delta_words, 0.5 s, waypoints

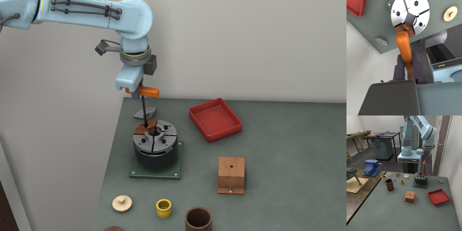R -121 851 1024, -3 100 1, -29 0 -96, 15. Camera 1058, -3 68 74, 100 5 0

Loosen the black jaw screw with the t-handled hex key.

R left 4 down 2 near 6 ccw 30 tipright 1 close 14
